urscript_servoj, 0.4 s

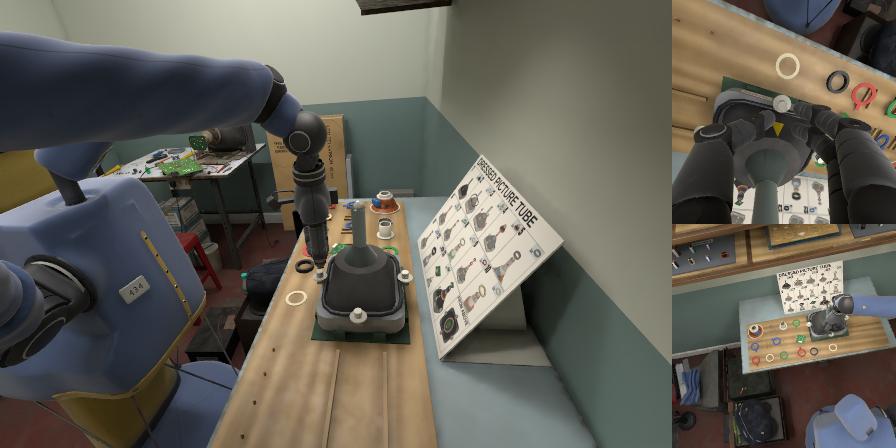R joints 141 24 -111 112 -66 45 73, 617 -5 143, -4 11 -99, -29 95 11, 22, tips 0 -23 176, 15 21 178, -15 21 178. Torso joints 330. Base. Camera 777 -560 522, -18 86 -48, 98 16 -8
servoj([2.4571, 0.4246, -1.9451, 1.9462, -1.1572, 0.7913, 1.2732])
rq_move(218)
set_thumb([0.000, -0.023, 0.176])
set_index([0.015, 0.021, 0.178])
set_middle([-0.015, 0.021, 0.178])
set_torso([0.330])
set_base([0.000, 0.000, 0.0000])

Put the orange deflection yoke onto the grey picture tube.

servoj([2.4564, 0.4230, -1.9455, 1.9450, -1.1570, 0.7912, 1.2731])
set_thumb([0.000, -0.024, 0.176])
set_index([0.015, 0.022, 0.178])
set_middle([-0.015, 0.022, 0.178])
set_base([0.000, 0.000, 0.1088])
